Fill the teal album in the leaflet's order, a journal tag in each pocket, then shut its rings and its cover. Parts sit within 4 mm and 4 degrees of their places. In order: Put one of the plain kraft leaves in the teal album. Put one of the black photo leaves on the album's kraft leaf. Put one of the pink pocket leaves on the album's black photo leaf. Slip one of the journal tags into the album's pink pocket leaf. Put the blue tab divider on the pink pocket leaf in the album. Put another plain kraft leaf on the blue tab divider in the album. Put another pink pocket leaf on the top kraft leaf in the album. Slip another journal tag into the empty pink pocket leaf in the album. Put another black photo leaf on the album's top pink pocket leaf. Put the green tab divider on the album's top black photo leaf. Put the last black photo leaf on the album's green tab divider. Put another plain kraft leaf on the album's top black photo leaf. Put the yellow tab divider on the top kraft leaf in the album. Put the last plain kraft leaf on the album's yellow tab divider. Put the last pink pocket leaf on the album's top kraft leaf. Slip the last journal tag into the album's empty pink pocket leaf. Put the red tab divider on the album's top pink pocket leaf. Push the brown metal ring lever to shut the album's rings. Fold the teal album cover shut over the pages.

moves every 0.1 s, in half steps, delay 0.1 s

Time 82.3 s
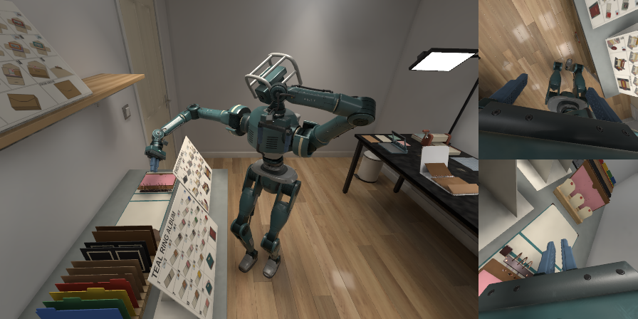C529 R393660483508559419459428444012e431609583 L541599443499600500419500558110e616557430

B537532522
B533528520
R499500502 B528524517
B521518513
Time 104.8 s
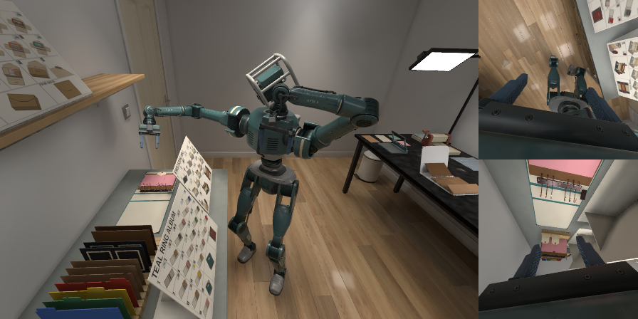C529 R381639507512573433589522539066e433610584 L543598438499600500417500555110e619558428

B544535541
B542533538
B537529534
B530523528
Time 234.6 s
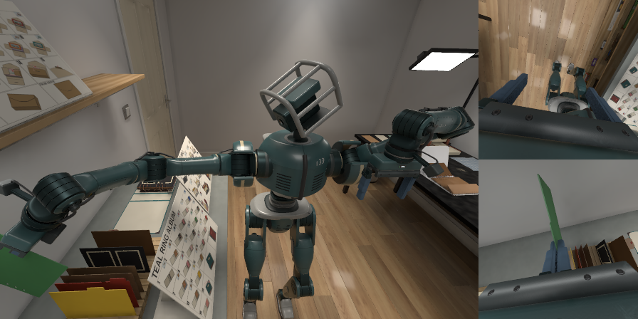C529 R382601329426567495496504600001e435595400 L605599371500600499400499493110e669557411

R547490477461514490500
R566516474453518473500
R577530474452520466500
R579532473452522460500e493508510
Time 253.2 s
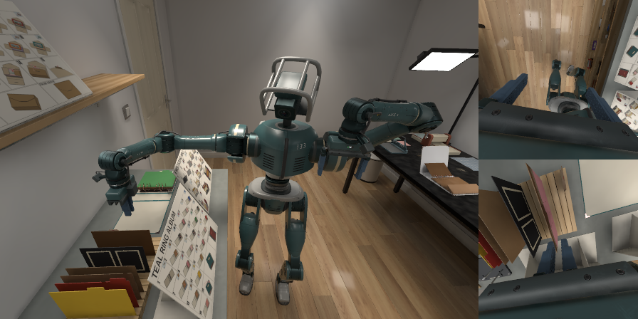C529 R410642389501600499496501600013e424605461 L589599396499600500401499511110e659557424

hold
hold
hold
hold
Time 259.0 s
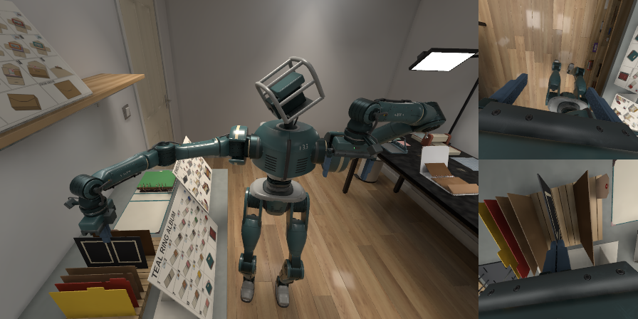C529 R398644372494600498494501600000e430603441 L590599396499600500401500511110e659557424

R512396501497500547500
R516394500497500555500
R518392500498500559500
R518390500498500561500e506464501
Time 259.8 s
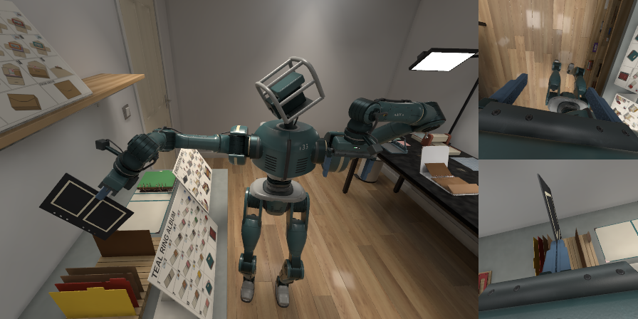C529 R406599372424565495494501600000e431590444 L590599397499600499401500511110e659557424

R506464499499500520500e506482499
R502486500
hold
hold
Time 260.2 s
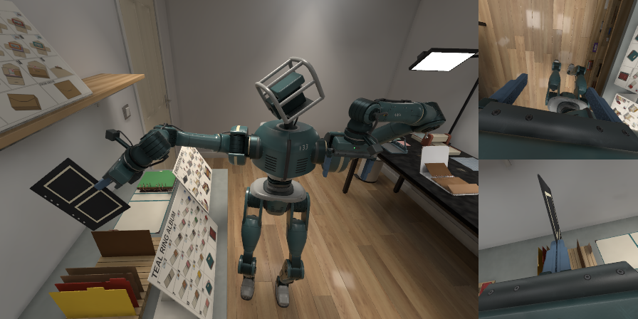C529 R407594372419558495494501600000e432587444 L590599397499600499401499511110e659557424

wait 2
B499500499
B492497491
B479493476
B464489460
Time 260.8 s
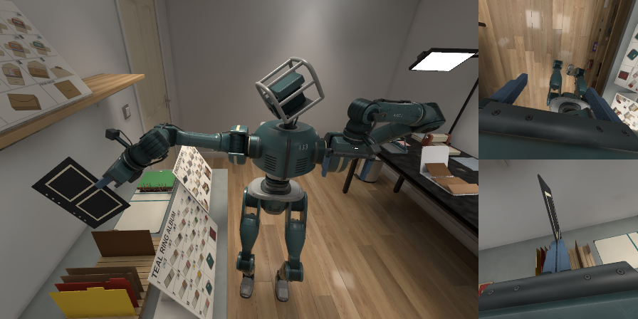C529 R403595380418558498497501600000e430587452 L587599398499600500401499514110e657557425

B452486448
B445485441
B445485439
B449486443
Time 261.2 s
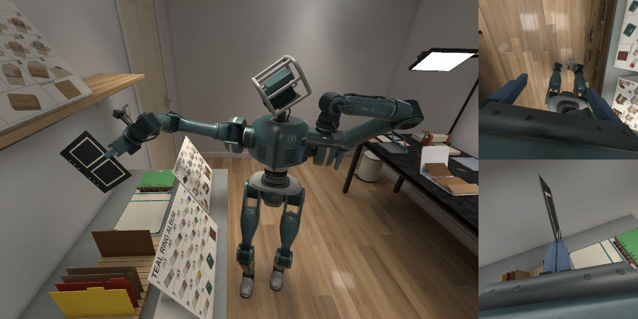C529 R385594432419558511514501599000e425588497 L570598419499600500405500530110e643557432

B459488454
B472492468
B487496485
B493496491
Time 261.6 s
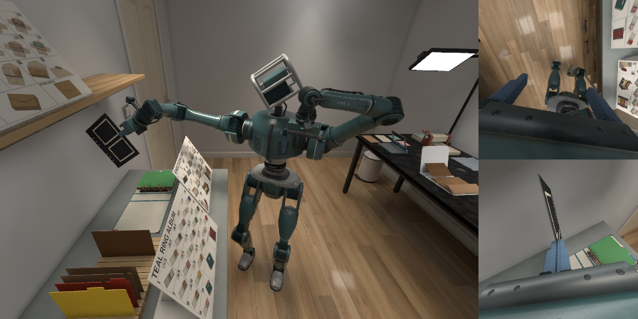C529 R379594464421558519524502597000e425588524 L562598433499600499408500540110e636557438

B488491484
B476483468
B465477455
B458472446
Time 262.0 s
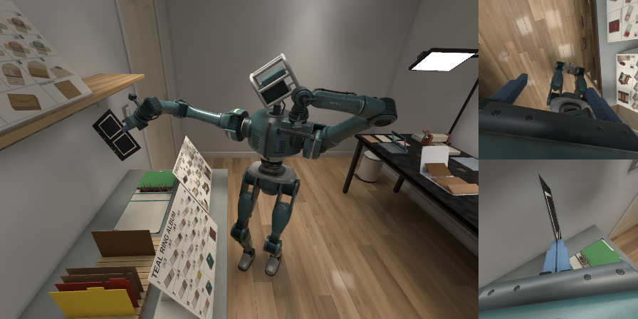C529 R373594489423558526533501595000e424587546 L552599442499600500412499547110e627557442

B456471443
B457471444
B461474449
B469479459
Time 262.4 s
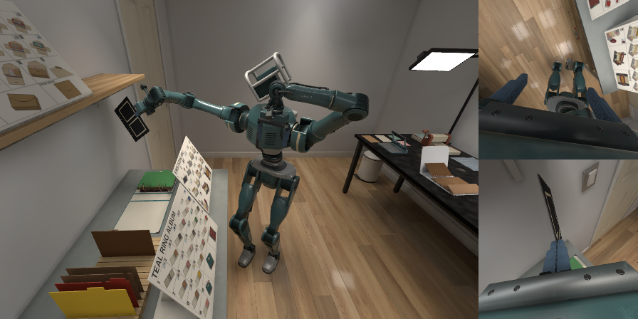C529 R368594542428558538548501588000e427588589 L536598466499600500421500561110e610557453

B478486472
B490494487
hold
hold
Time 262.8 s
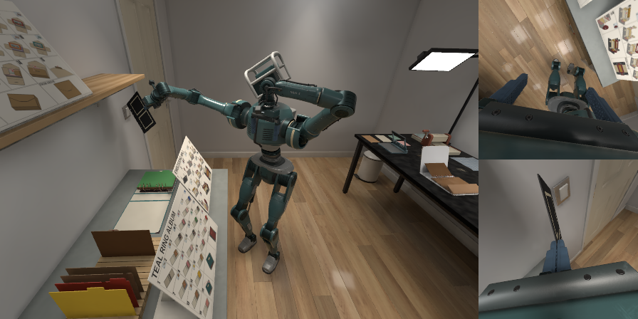C529 R368594559430558542552501585000e430588603 L533598474499600500424500565110e605557458

hold
hold
hold
hold
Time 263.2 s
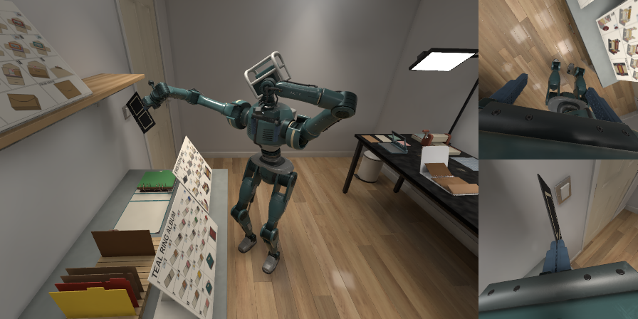C529 R368594558430558542552501585000e430587602 L533598474499600500424500565110e605557457

hold
hold
hold
E513499
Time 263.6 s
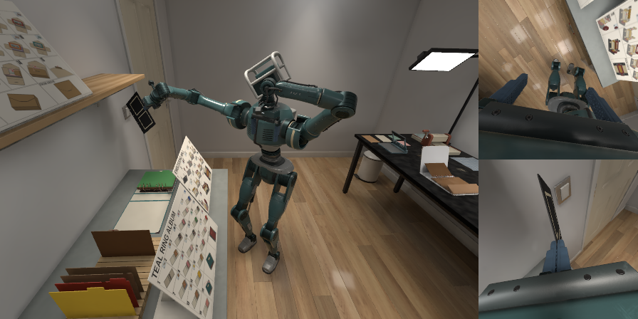C529 R368594558430558542552501585000e430587602 L533599474499600500424499565110e605557457

E539499
E574498
E606498
E626497
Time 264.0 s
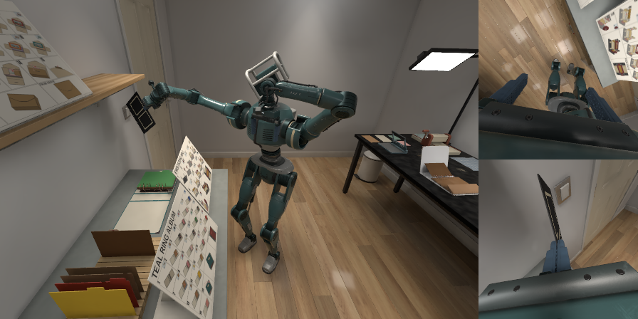C529 R368594558430558542552501585000e430587602 L533599474499600500424499565110e605557457

E631497
E620498
E593498
E557499
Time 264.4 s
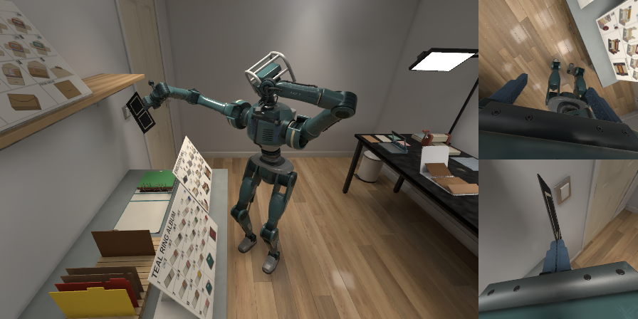C529 R368594558430558542552501585000e430587602 L533599474499600500424499565110e605557457

hold
hold
hold
hold
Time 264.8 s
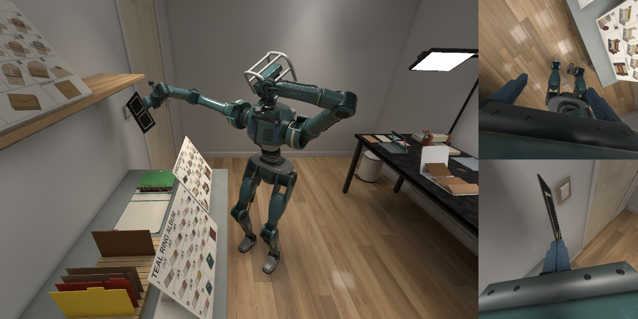C529 R368594558430558542552501585000e430587602 L533599474499600500424499565110e605557457

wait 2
R501506498490502501500
R501516498477506504500
R502528496462510507500
R501536494450514509500
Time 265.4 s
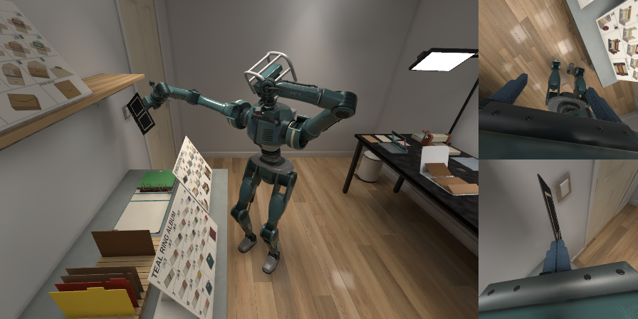C529 R368597558430561537555512583000e430590605 L533599474499600500424499565110e605557457

R502542492442516507500
R502542492438518505500
R505542491436522501500
R505542491436522499500
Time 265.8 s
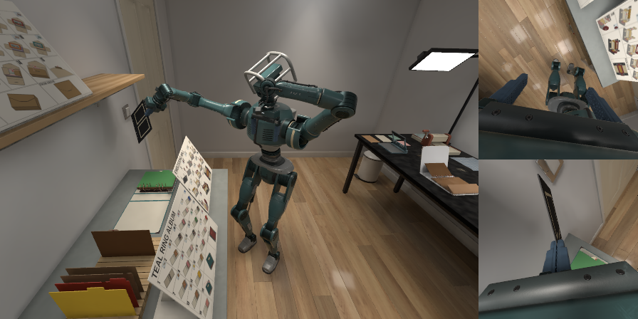C529 R369606556431570517563547562000e431597614 L533599474499600500424499565110e605557457

R505544491437524495500
R505544491439524491500
R505542491440524490500
R505540491440524485500
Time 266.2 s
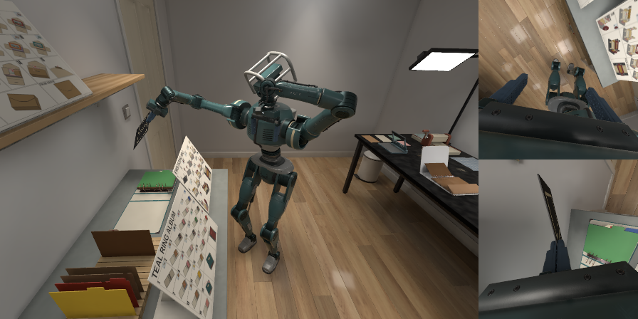C529 R370615554435576493573564523000e434603623 L533599474499600500424499565110e605557457

R507540492440524481500
R507540492442526477500
R507540492443526476500
R508540490445524472500
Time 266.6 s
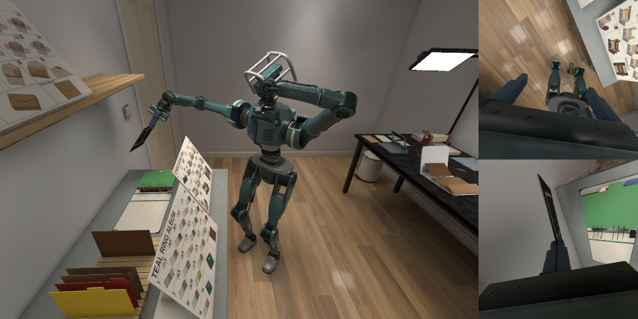C529 R371624552444577470583553481000e439607631 L533599474499600500424499565110e605557457

R507540492447524469500
R507540492448524465500
R507538492450522461500
R508538493453522461500
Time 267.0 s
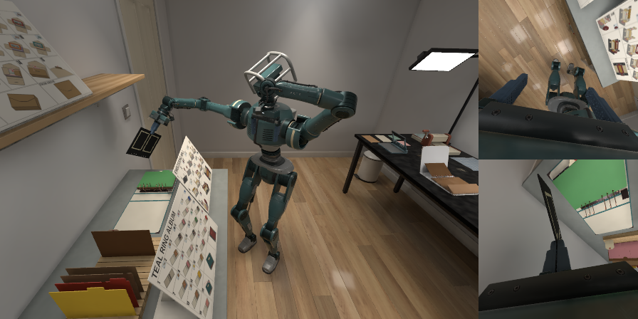C529 R373632550456574449585517451000e443609637 L533599474499600500424499565110e605557457

R508538493455522457500
R508538493457520454500
R508544493458518452500
R510552494460516448500
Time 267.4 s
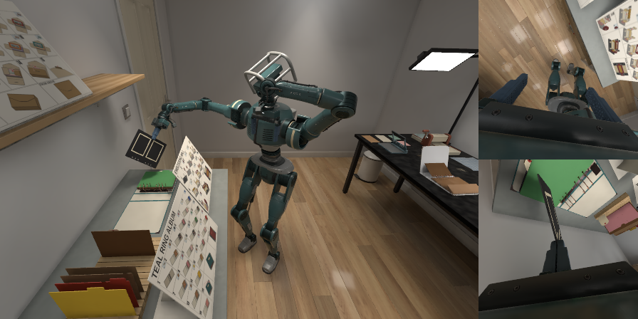C529 R374641549470566431575472440000e445610639 L533599474499600500424499565110e605557457

R510560494463516446500
R511566492466514445500
R511572492467512443500
R510572494468510442500
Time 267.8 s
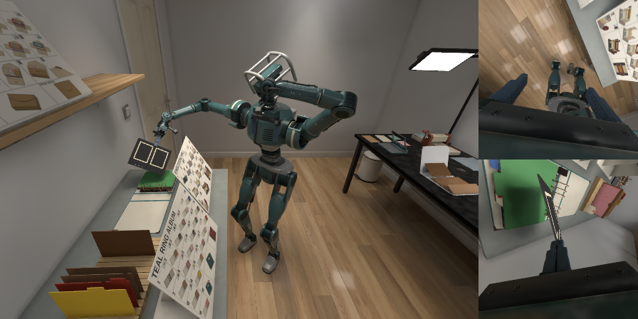C529 R376655547486554417547430446000e443611637 L533599474499600500424499565110e605557457

R509566496473508442500
R506560497475506445500e466514454
R505546496482504458500e473510458
R502528496489504474500
